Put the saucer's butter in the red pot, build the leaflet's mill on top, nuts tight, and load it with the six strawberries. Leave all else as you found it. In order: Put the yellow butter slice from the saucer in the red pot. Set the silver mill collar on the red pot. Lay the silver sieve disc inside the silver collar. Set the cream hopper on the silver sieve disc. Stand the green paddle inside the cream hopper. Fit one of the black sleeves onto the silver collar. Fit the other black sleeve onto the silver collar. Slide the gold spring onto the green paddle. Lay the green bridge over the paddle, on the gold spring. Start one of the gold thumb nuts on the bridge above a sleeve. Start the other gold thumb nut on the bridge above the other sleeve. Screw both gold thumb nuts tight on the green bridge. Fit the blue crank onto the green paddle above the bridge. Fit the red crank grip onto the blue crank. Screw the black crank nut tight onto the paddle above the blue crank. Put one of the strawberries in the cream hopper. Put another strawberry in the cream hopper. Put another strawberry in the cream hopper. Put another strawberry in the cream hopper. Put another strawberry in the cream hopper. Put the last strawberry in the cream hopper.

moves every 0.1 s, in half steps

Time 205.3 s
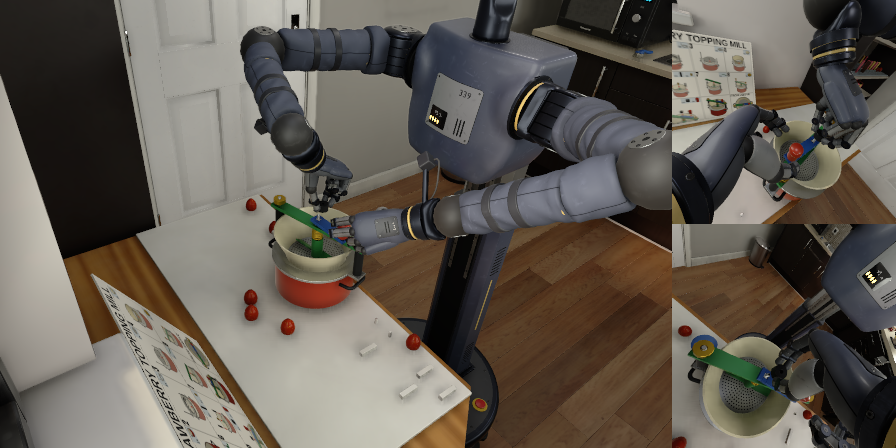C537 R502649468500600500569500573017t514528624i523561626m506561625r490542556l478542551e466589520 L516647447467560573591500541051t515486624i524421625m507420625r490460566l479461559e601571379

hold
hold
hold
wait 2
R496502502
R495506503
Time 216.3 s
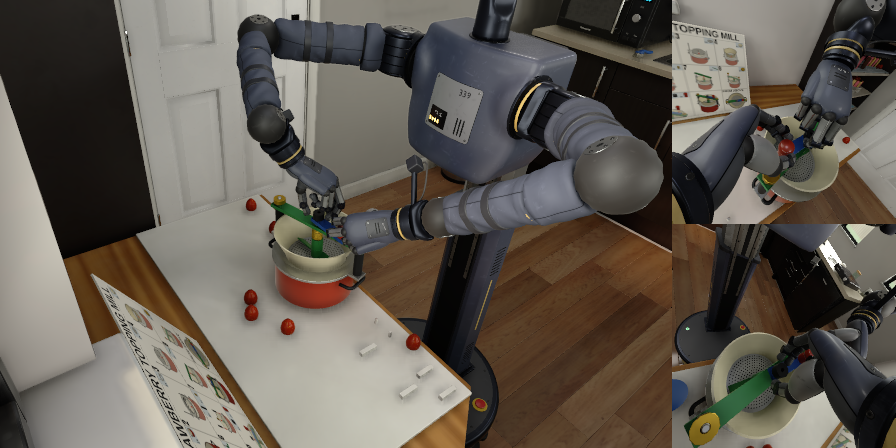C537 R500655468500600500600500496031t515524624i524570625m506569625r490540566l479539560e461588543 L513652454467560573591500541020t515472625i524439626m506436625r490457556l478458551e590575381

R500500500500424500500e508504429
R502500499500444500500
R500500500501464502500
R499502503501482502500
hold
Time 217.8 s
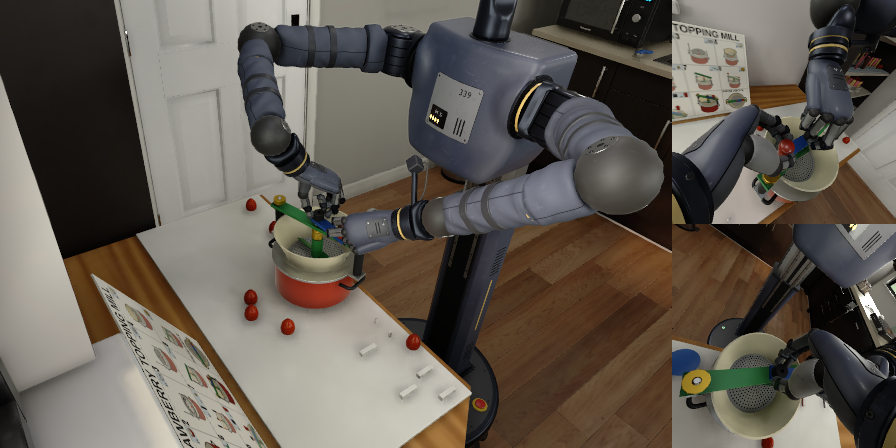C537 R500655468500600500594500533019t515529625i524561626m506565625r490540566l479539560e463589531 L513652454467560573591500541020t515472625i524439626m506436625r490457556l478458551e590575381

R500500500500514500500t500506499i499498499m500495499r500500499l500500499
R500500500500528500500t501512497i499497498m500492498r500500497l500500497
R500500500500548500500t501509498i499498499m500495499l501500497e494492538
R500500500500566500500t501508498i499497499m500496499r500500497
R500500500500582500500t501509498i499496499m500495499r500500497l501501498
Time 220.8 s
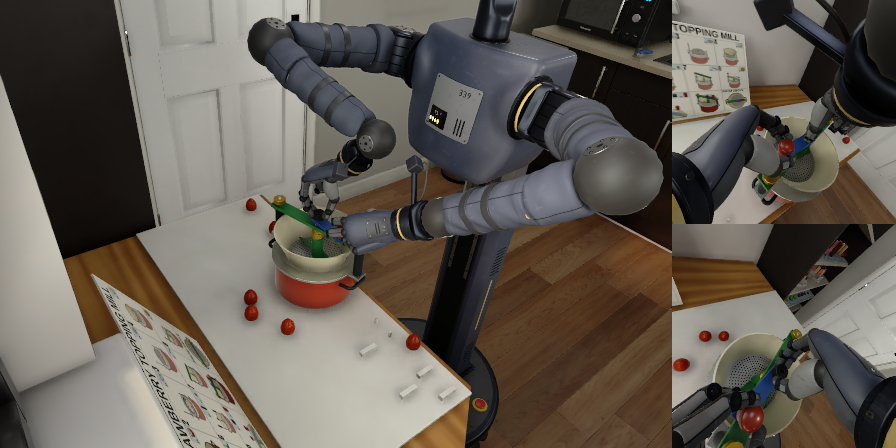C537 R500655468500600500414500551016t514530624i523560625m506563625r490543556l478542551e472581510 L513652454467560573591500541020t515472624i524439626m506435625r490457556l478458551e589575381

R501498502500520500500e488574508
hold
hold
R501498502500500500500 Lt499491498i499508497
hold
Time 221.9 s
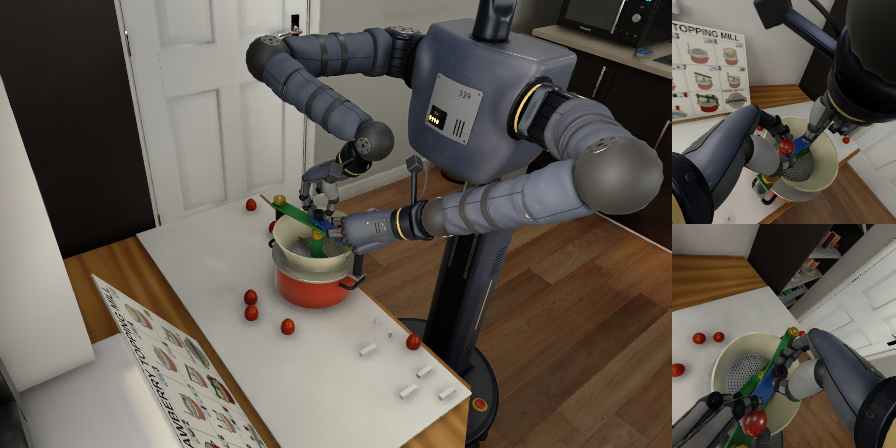C537 R500655468500600500416500555022t515527624i523562625m507565625r490543556l478542551e470589510 L513652454467560573591500541020t515472624i524439625m506436625r490457556l478458551e590575381

R500500500500468500500t500495500i500508500m500505500r500500503l500500502
R500500500500448500500t500498500r500498506l500498505
R500500500500428500500r500499504l500499503
R501500502500416500500r500497504l501498505e483468544
R501498502500410500500r500499504
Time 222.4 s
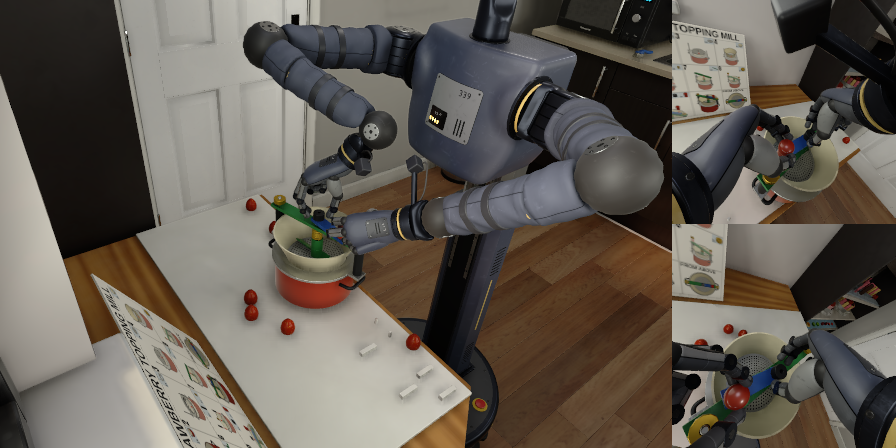C537 R500655468500600500400500504031t514524624i523570625m507570625r490541561l478540556e468583517 L513652454467560573591500541020t514472624i524439625m506436625r490457556l478458551e590575381

R500498500500408500500r500499505e477470573
R500500500500406500500r500500502l500500502
R500500500500406500500r500500502e480478598
R501500502499406498500 Lt501490498
R500498500499406498500e494484607
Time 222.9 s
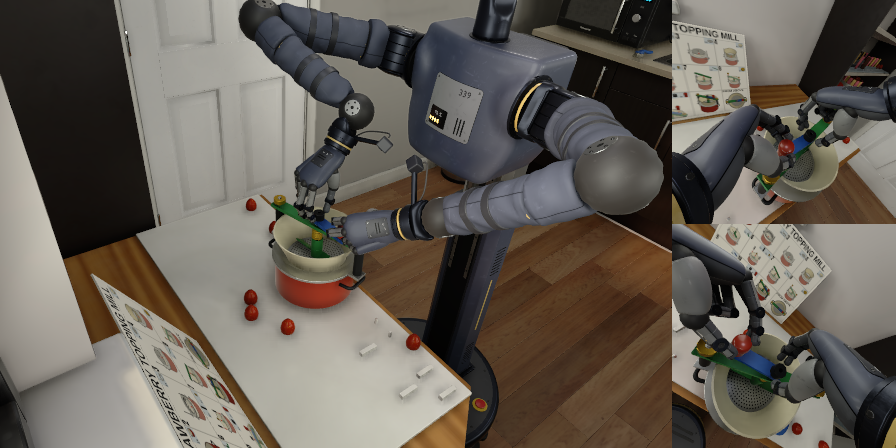C537 R500655468500600501433500425031t514524624i523570625m507570625r490540566l478539559e463577540 L513652454467560573591500541020t515472624i524439625m506436625r490457556l478458551e590575381

R500498500500408500500
R500500500500410500500e507472570
R500502500499412498500
R496498497499430498500
R496498497499456498500e516450492
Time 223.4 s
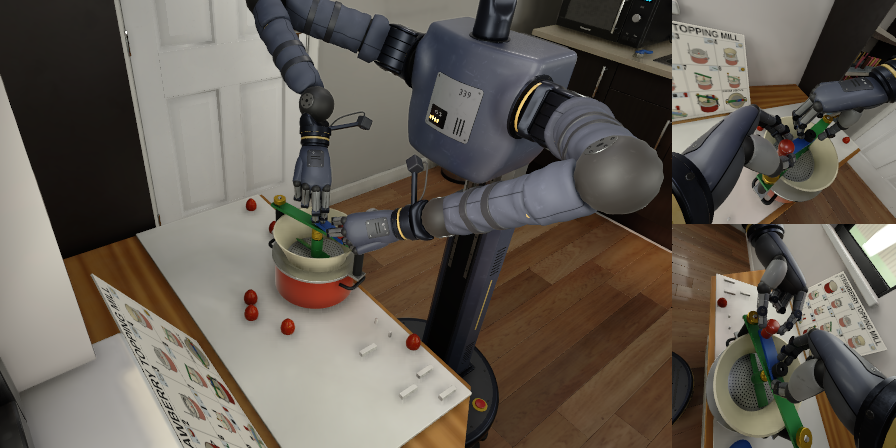C537 R500655469500600500508500400031t514524624i523570625m507570625r490540566l478539559e465568555 L513652454467560573591500541020t515472624i524439625m506436625r490457556l478458551e590575381

R499498498499468498500
R502500499500470500500
R500500500500470500500e521450466
R496500497500472500500e507482483
R498500496500466500500
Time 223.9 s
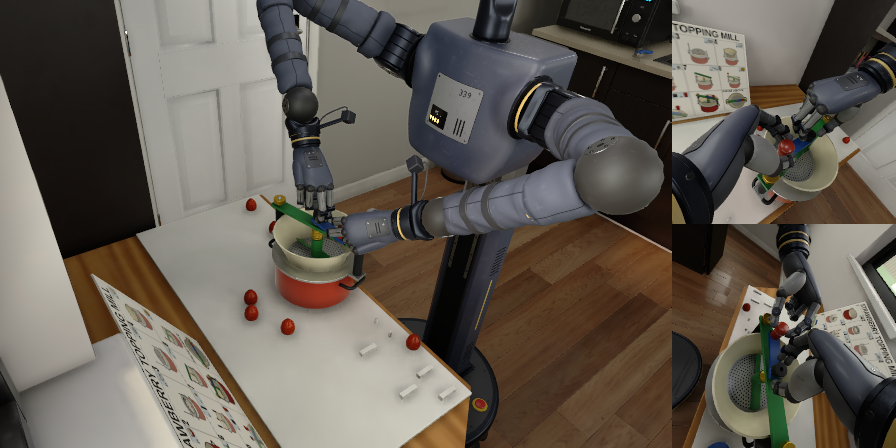C537 R500655468500600500535500406031t514524624i523570625m507570625r490540566l478539559e469557549 L513652454467560573591500541020t515472624i524439625m506436625r490457556l478458551e590575381

R500502500500454500500e462606545
R499500503500446500500e464622541
R499498503500440500500
R501500502500426500500
R502500499500414500500
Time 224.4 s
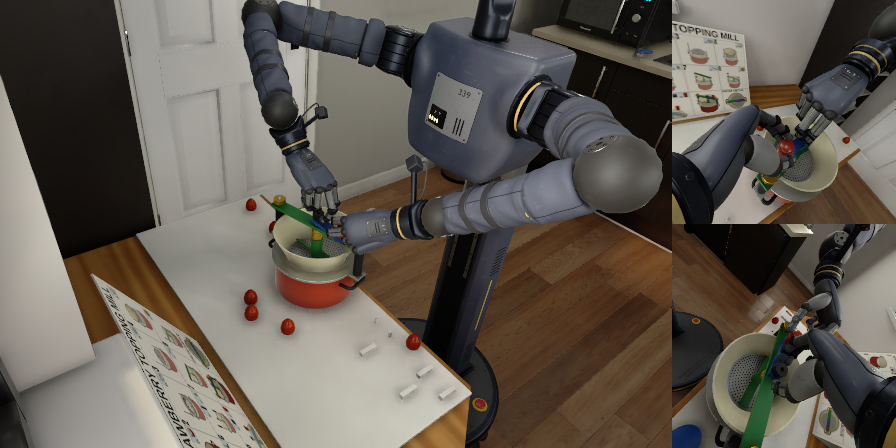C537 R500655469500600500578500437031t514524624i523570625m507570625r490540566l478539559e462582554 L513652454467560573591500541020t515472624i524439625m506436625r490457556l478458551e590575381

R501500497500408500500e495536434
R499500498500406500500
R500502500500410500500e505512418
R501500502500420500500
R502500499501438502500
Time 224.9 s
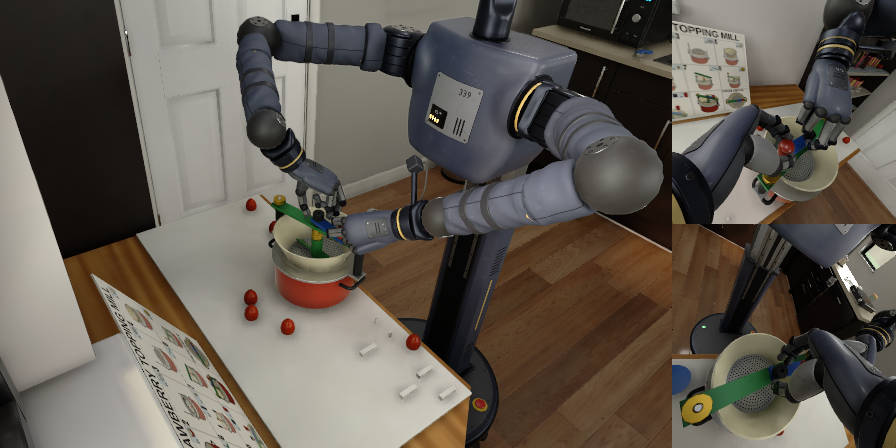C537 R500655468501600500599499515031t514524624i523570625m507570625r490540566l478539559e462588536 L513652454467560573591500541020t515472624i524439625m506436625r490457556l478458551e590575381

R500500500501460502500
R498500501500480500500
R499500503500494500500
hold
R502500499
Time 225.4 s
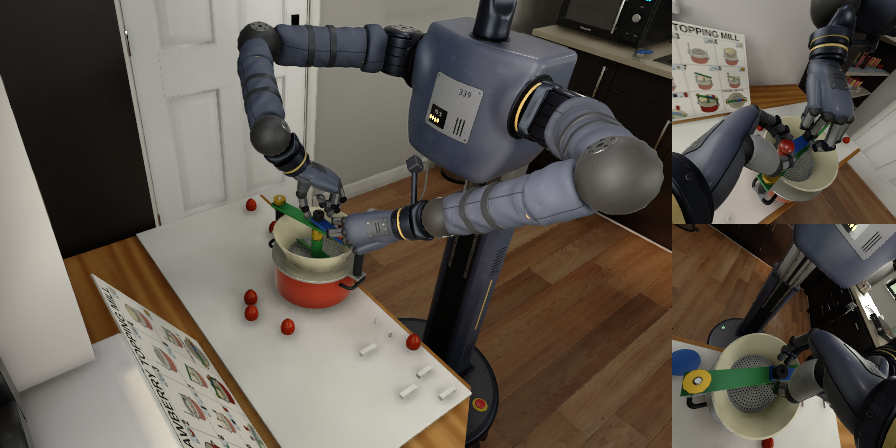C537 R500655469500600500594500534031t514524624i523570625m507570625r490540566l478539559e463589531 L513652454467560573591500541020t515472624i524439625m506436625r490457556l478458551e590575381

Rt501505500i501496500m500495500
R499500498500498500500
R500502500500496500500t500505500i500495500m500495500
R502502499500500500500t500505500i500495500m500495500
R501500497500504500500i500495500m500495500
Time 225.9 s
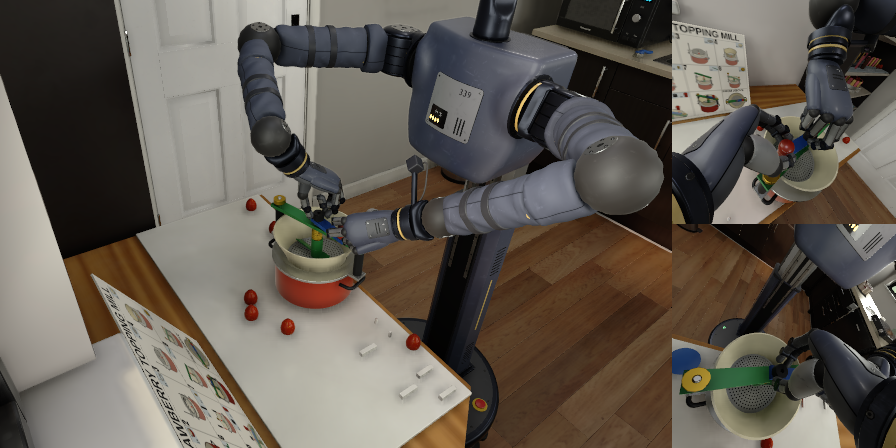C537 R500655468500600500594500535021t515529625i524565625m507564625r490540566l478539559e463589530 L513652454467560573591500541020t515472624i524439625m506436625r490457556l478458551e590575381

Rt500499500i500495500m500501500
R500500500i500495500
Rt500506499i499499500m500496499r500500499
R500500500500504500500t501512497i499497498m499493498r500500497l501500498e500492504
R500500500500514500500t500511497
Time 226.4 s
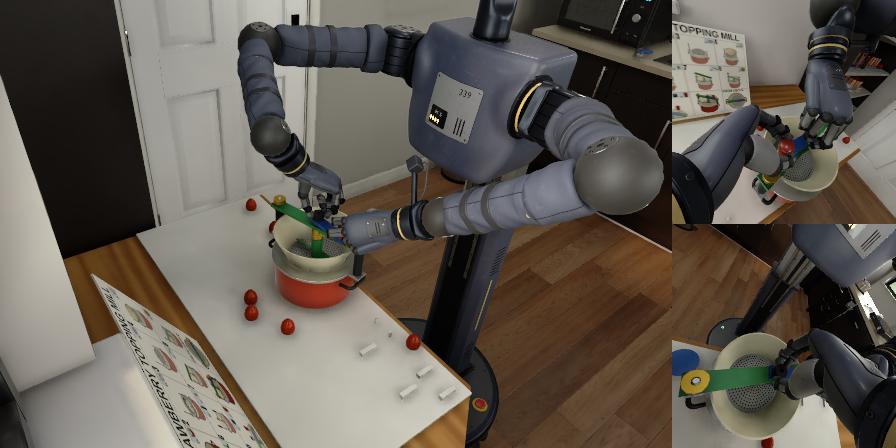C537 R500655468500600500595500532018t515530625i524562626m507563626r490540565l479539559e463589531 L513652454467560573591500541020t515472624i524439625m506436625r490457556l478458551e590575381

R500500500500528500500t500508498m500496499r500500497l501500497
R500500500500550500500t500509498i499496499m500495498r500500497
R500500500500568500500t501510498i499495499m500494498r500500497l500500498e492492562
R500500500500582500500r500500497l500500498
R500500500500592500500t501510497r500500497l500500498e498476579
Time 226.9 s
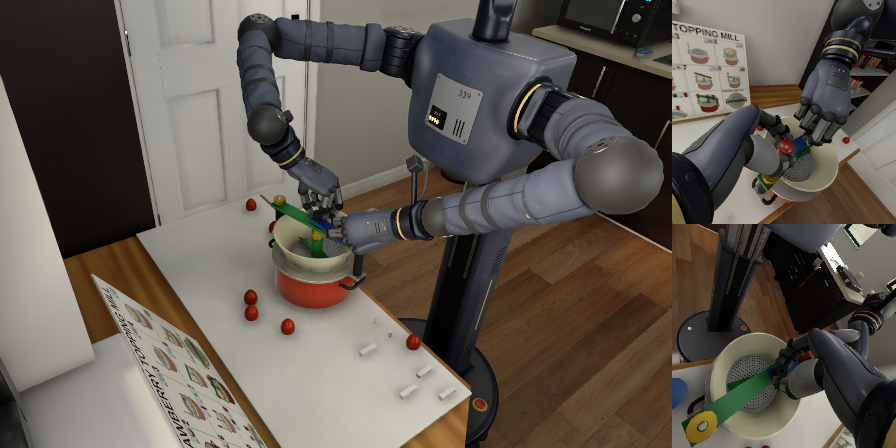C537 R500655468500600500598500482017t515530625i524562625m506563625r490540561l479540555e461587543 L513652454467560573591500541020t515472624i524439625m506436625r490457556l478458551e590575381

R500500500500598500500l500501498
R500500500500594500500t501511496i499494498m500493497r500501497l500501498
R500500500498576501500t501513496l500501498e509454538
R499500498498560501500i499493498m500492497l500501498e512438512
R499500498500554500500t501514496r499501499
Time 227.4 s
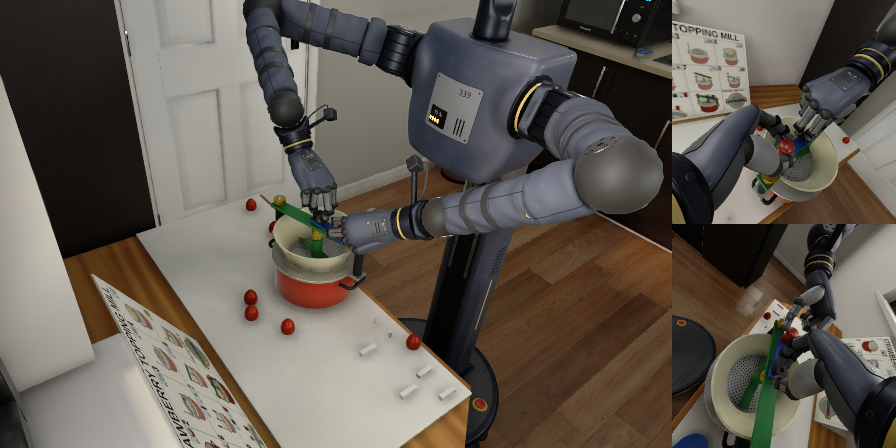C537 R500655468500600500558500419016t515531624i524562625m506563625r490541557l478541552e463575556 L513652454467560573591500541020t515472624i524439625m506436625r490457556l478458551e590575381

R498500501500552500500l500501499
R500500500500548500500t500509498i499495499m500494498r499501499e512460492
R500500500502544499500t500510497r500502499e497514508
R500500500502544499500t501509498e486552522
R498500501500546500500e486570522
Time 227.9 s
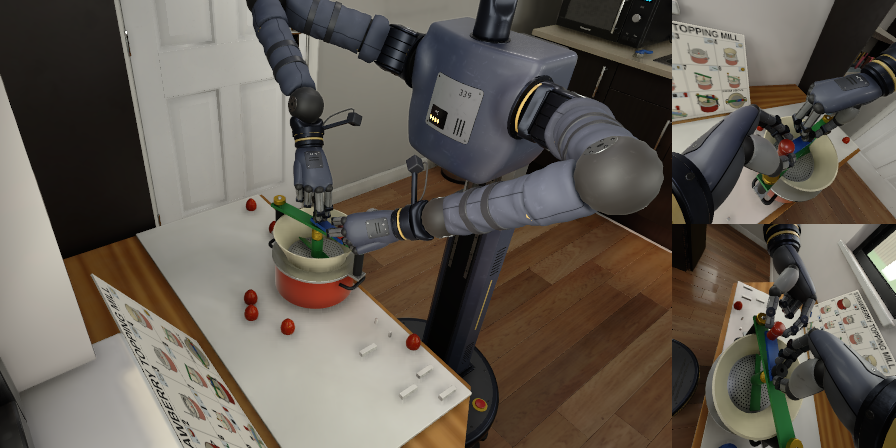C537 R500655468500600501518501402017t514530624i524561625m507563626r490543556l478542551e464572557 L513652454467560573591500541020t515472624i524439625m506436625r490457556l478458551e589575381

R498500501501564502500e484588512
R497500499501586502500
R497500499498598501500t501512497i498495498m499493497
R499500498498598501500t501513497i498494498m499492497
R499500498500598500500t501514496i498493498
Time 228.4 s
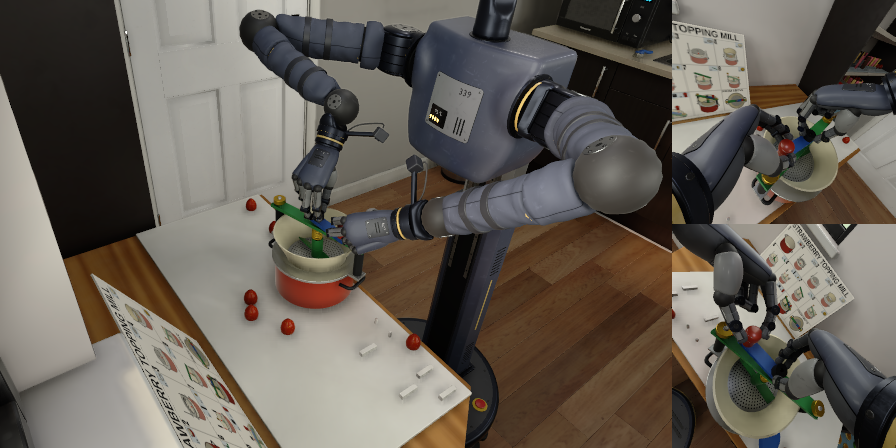C537 R500655468501600500445500416016t515531624i524562625m506563625r490543556l478542551e461589548 L513652454467560573591500541020t515472624i524439625m506436625r490457556l478458551e589575381

R497500499501600502500e510506382
R498500501501600502500m500492497e519498382
R500500500501598502500t501512496i499494498m500493497e527474390
R500500500502596499500t500510497i499496498m500495497e540442397
R498500501503596501500t501512496i499495498m500494497e544424410
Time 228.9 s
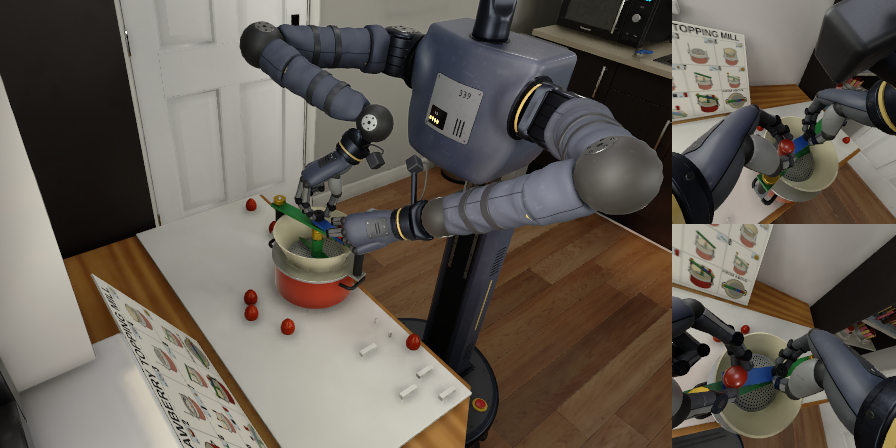C537 R500655468501600500400501493016t515530624i524561625m506562625r490543556l478542551e467584519 L513652454467560573591500541020t515472624i524439625m506436625r490457556l478458551e590575381

R498498501501590502500t501514496e537456434
R501498502500578500500t501515496i499494499m500493498e523486460
R501500502500558500500
R500498500500540500500i499494498e492560497
R498498501500520500500m500492497e485574510
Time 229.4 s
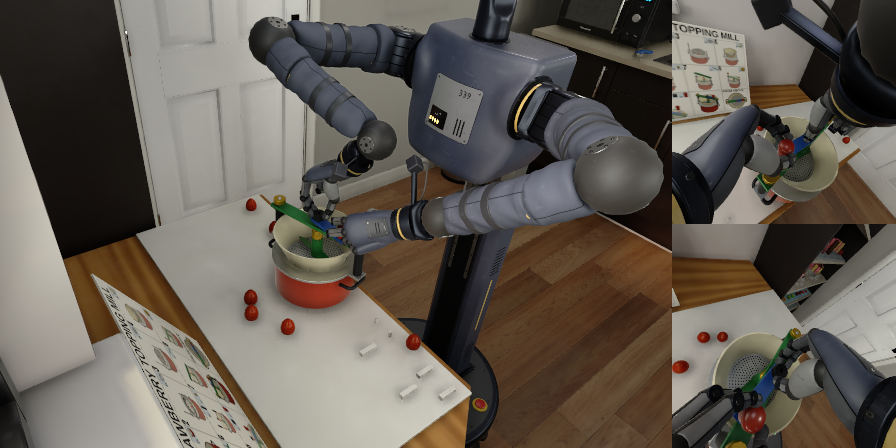C537 R500655468499600500416500554016t514531624i524561626m506563626r490543556l478542551e472583509 L513652454467560573591500541020t515472624i524439626m506436625r490457556l478458551e590575381

hold
R499500503500502500500
hold
R500500500
hold
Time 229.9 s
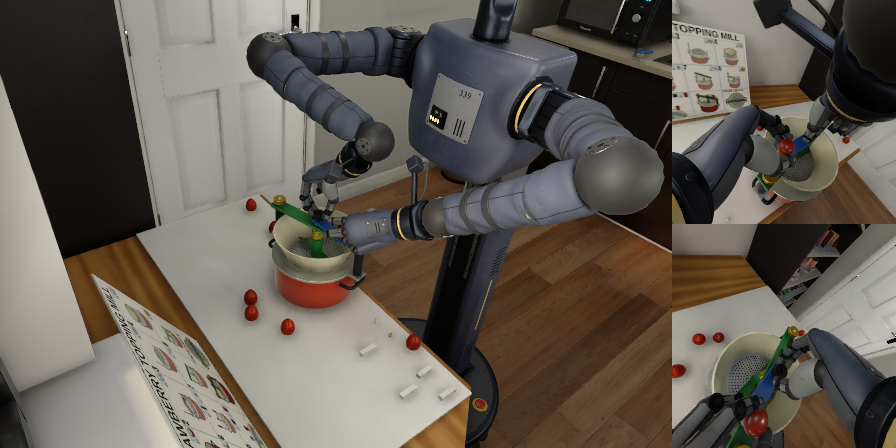C537 R500655468500600500418500557016t514530625i524561625m506562625r490543556l478542551e470588510 L513652454467560573591500541020t515472624i524439626m506436625r490457556l478458551e590575381

Rt502512497i499496499m500494498
Rt501505499i500499500m500498499
R501502502t500499500i500501500m500501500
R500500500500496500500t500498500i500502500m500502500
R500500500500492500500t500497500i500503500m500503500e502484499
R500498500500482500500t500496500i500504500m500504500
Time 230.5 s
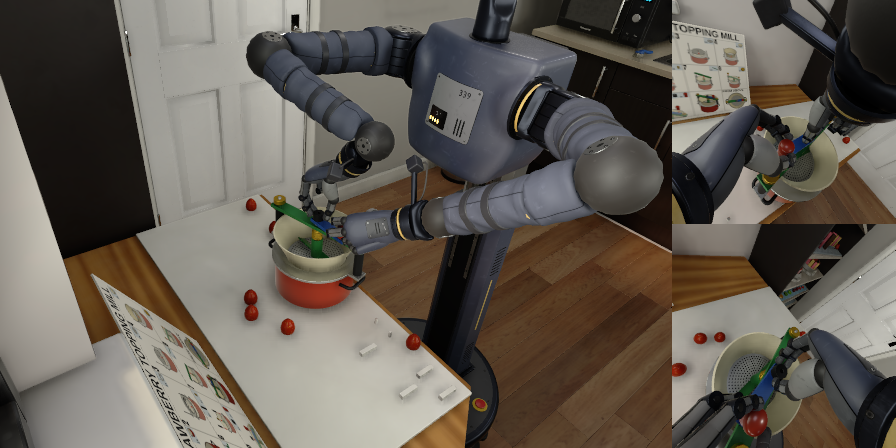C537 R500655468500600500416500554021t514527625i524563625m506564626r490543556l478542551e471587510 L513652454467560573591500541020t515472624i524439625m506436625r490457556l478458551e590575381

R500498500500470500500t500495500i500506500m500506500r500499502l500500502
R501500502500450500500t500497500r500498506l501498505
R500500500500428500500t501499500i500504500r500498504l500498503
R500500500500416500500r500497504l501498505e483470544
R501500502500410500500r500498504l500499504
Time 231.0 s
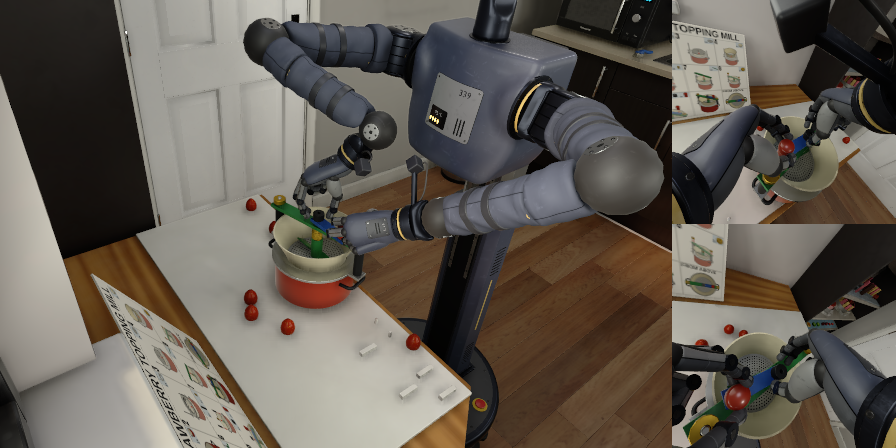C537 R500655468500600500400500504031t515523625i524569625m506570626r490541561l478540555e468582516 L513652454467560573591500541020t515472624i524439625m506436625r490457556l478458551e590575381

R501498502500406500500l501499504e481470571
R500498500500406500500
R500500500500408500500r500501501e479480596
R500500500500408500500r500501501
R500500500500406500500r500501501e492484604
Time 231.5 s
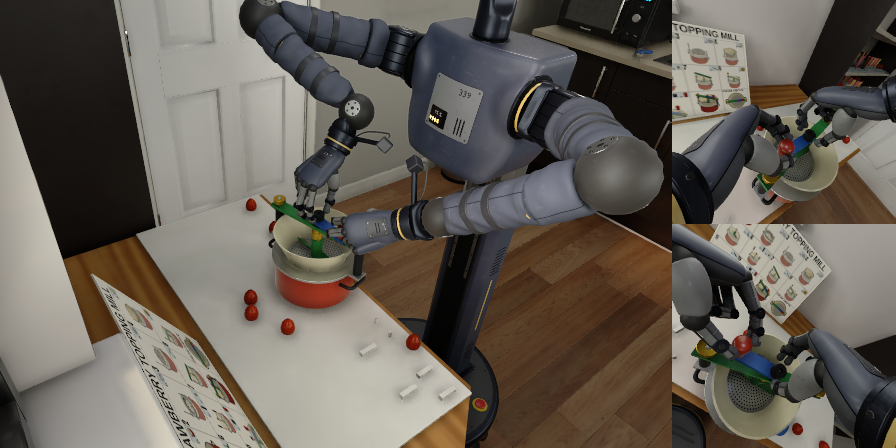C537 R500655468500600501433500426031t515523625i524570625m506570626r490540565l479539559e463576539 L513652454467560573591500541019t515472624i524439625m506436625r490457556l478458551e590575381

R500500500500406500500
R500500500499406498500r500500501e509470571
R500500500501410497500
R497498499499434498500
R496498497497462499500
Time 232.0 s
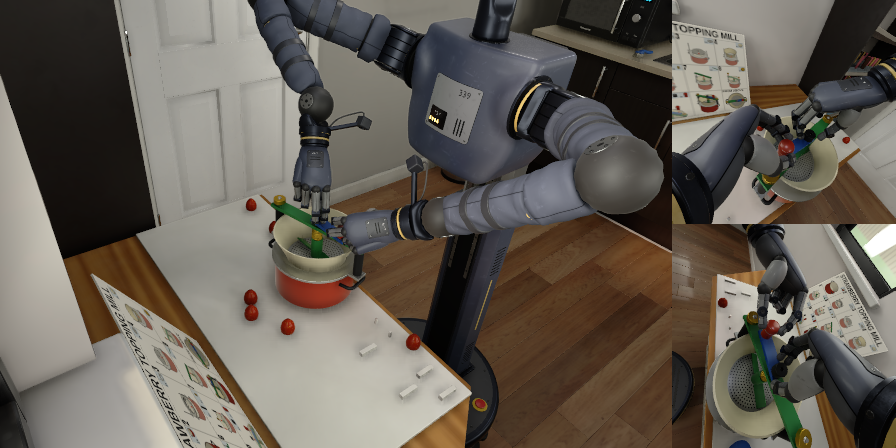C537 R500655468500600500508500400031t515523625i524570625m506570626r490540566l479539559e465566553 L513652454467560573591500541019t515472624i524439625m506436625r490457556l478458551e590575381

R499500498500478500500
R500500500500480500500e517456474
R500500500500480500500
R500500500502480499500e526448461
R499500498502480499500e517466474
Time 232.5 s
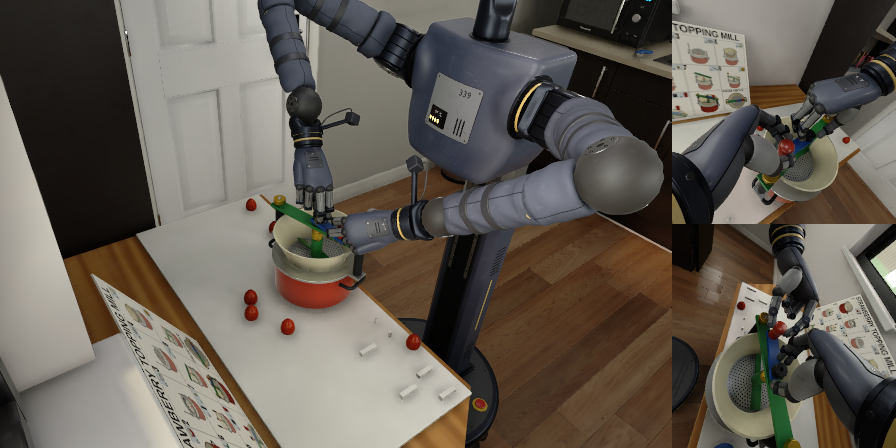C537 R500655468500600500528500404031t515523625i524570625m506570626r490540566l479539559e470555547 L513652454467560573591500541019t515472624i524439625m506436625r490457556l478458551e590575381

R498498496500480500500e496506502
R499500498498476501500
R501502502500460500500e455608555
R499500503500446500500e457630554
R499500503500440500500e471620527
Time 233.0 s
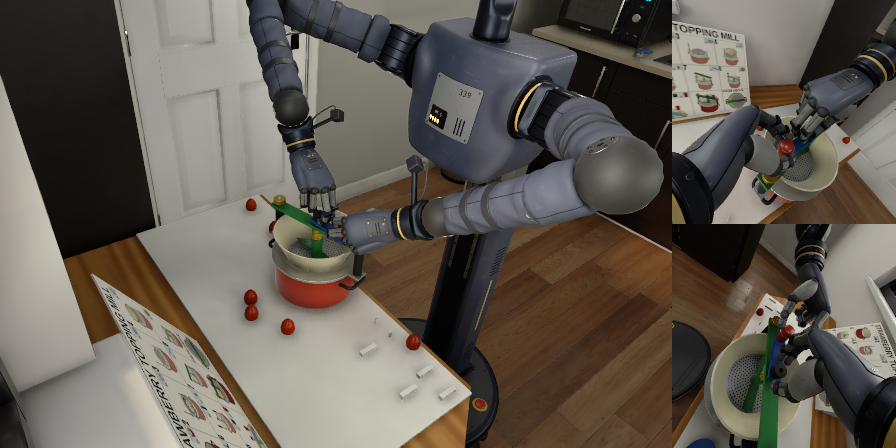C537 R500655468500600500556500417031t515523625i524570625m506570626r490540566l479539559e464572554 L513652454467560573591500541019t515472624i524439625m506436625r490457556l478458551e590575381

R500500500500428500500
R502500499500414500500
R501500497500406500500e495536434
R499500498500406500500
R500500500500410500500
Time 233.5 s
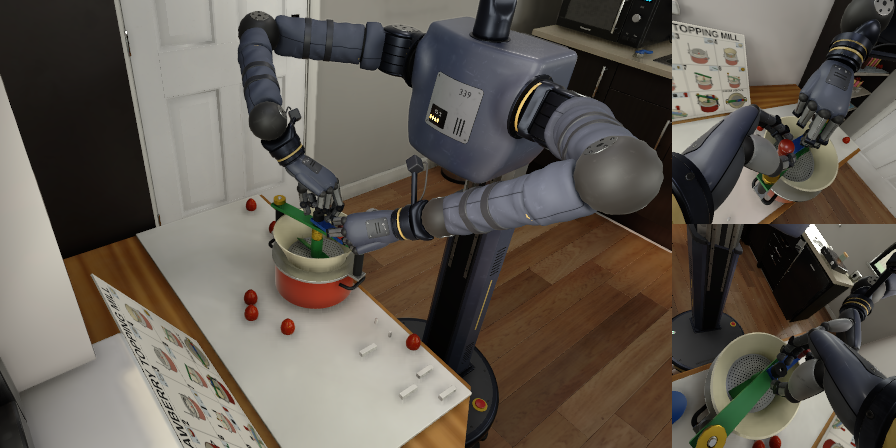C537 R500655468500600500598500481031t515523625i524570625m506570626r490540566l479539559e461588544 L513652454467560573591500541019t515472624i524439625m506436625r490457556l478458551e589575381

R503500501500416500500e509504425
R500500500501434502500
R500500500501456502500
R500500500500478500500
R501500502500492500500
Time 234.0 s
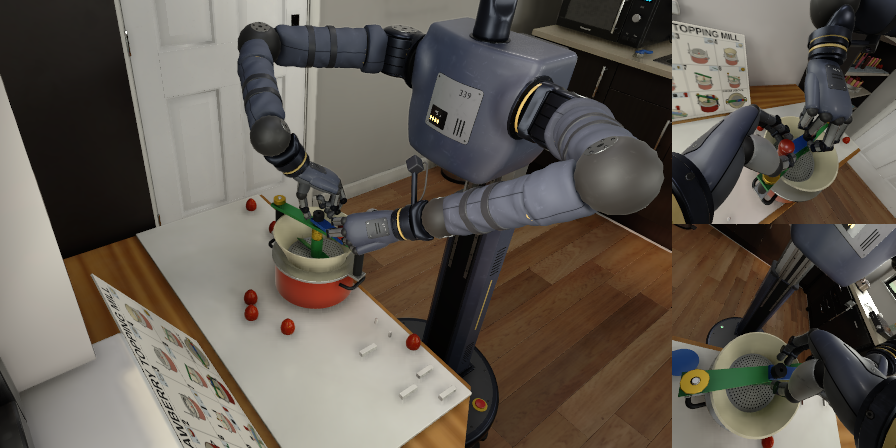C537 R500655468500600500594500533031t515523625i524570625m506570626r490540566l479539559e463589531 L513652454467560573591500541019t515472624i524439625m506436625r490457556l478458551e590575381

R501500502
hold
Rt500505500i500497500m500496500 Lt501488497m500505499
R500500500500498500500t500506500i500496500m500494500 Lt502484496i498509497m500506498
R500500500500496500500t500506500i500496500 Li498510497m500507498
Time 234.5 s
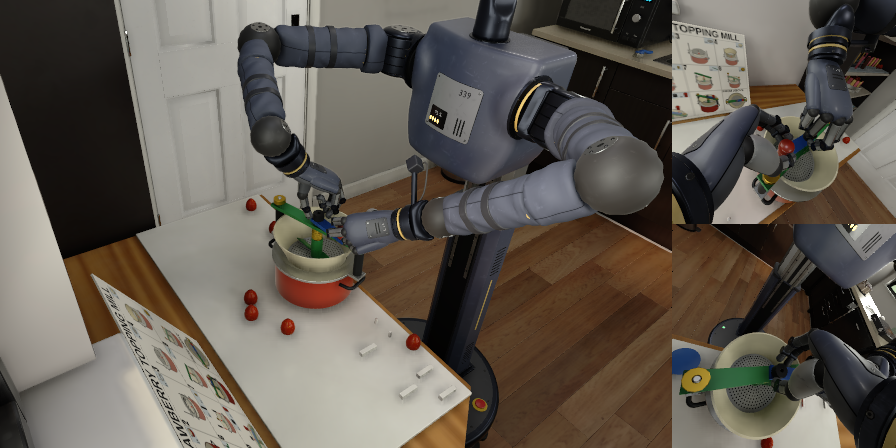C537 R500655468500600500594500535023t515528625i524567625m506566626r490540566l479539559e463589530 L513652454467560573591500541019t515471624i524439625m506436625r490457556l478458551e590575381

Rt500506499i500495500m500494499 Lt502484495
R502500499500504500500t500505499i500495500m500494499
Rt500500499i500495500m500499500
R501500502i500495500
Rt500506499i499499500m500497499
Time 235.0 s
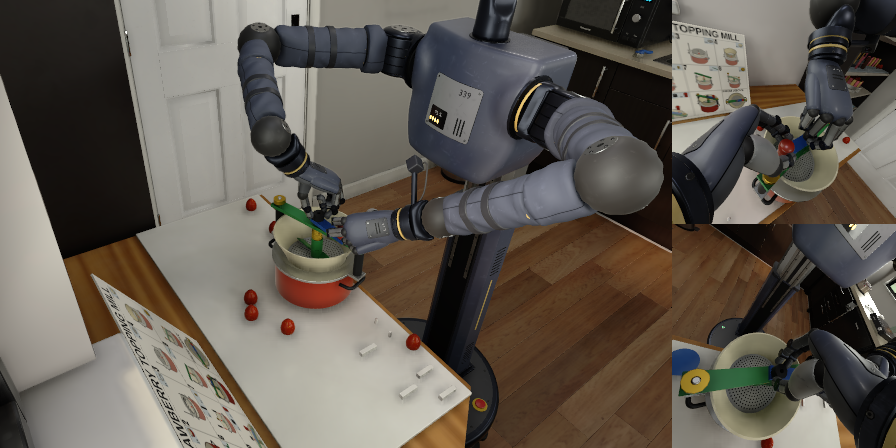C537 R500655468500600500594500534019t515528624i524561626m506564626r490540566l479539559e463589530 L513652454467560573591500541019t515471624i524439626m507436626r490457556l478458551e590575381

R500500500500502500500t501512498i499498499m500494498r500501498l500501498
R500500500500512500500t501513497r500500497l501500497
R500500500500526500500i499496499m499493498l501500497
R500500500500546500500r500500497l501500497e493494541
R500500500500564500500i499495498r500500497
